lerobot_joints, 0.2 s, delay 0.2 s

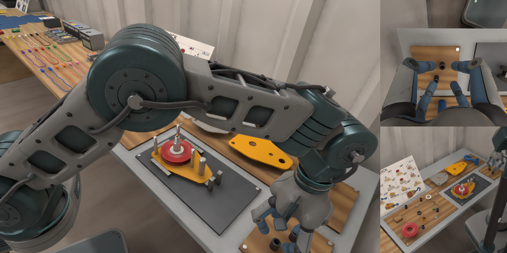R joints 67 -45 42 73 -1 65 -85, 563 -335 82, -1 1 -100, 45 89 1, 54, tips 0 -36 158, 37 0 157, 0 36 158, -36 0 157. Torso joints 579. Base. Camera 252 -461 540, 38 70 -60, 90 -44 5
{"j1.pos": 67.2, "j2.pos": -44.5, "j3.pos": 42.2, "j4.pos": 72.9, "j5.pos": -0.7, "j6.pos": 65.3, "j7.pos": -85.4, "grip.pos": 34, "thumb_x.pos": 0.0, "thumb_y.pos": -36.5, "thumb_z.pos": 157.5, "index_x.pos": 36.5, "index_y.pos": 0.0, "index_z.pos": 157.2, "middle_x.pos": 0.0, "middle_y.pos": 36.4, "middle_z.pos": 157.7, "ring_x.pos": -36.5, "ring_y.pos": 0.0, "ring_z.pos": 157.1, "t1.pos": 579.2, "forward.pos": 0.0, "left.pos": 0.0, "turn_left.pos": 0.0}

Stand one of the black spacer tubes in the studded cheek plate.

{"j1.pos": 67.2, "j2.pos": -44.3, "j3.pos": 43.1, "j4.pos": 72.5, "j5.pos": -0.2, "j6.pos": 64.4, "j7.pos": -86.2, "grip.pos": 34, "thumb_x.pos": 0.0, "thumb_y.pos": -36.4, "thumb_z.pos": 157.6, "index_x.pos": 36.0, "index_y.pos": 0.0, "index_z.pos": 157.5, "middle_x.pos": 0.0, "middle_y.pos": 36.0, "middle_z.pos": 157.2, "ring_x.pos": -36.1, "ring_y.pos": 0.0, "ring_z.pos": 157.0, "t1.pos": 579.4, "forward.pos": 0.1, "left.pos": 0.0, "turn_left.pos": 0.0}
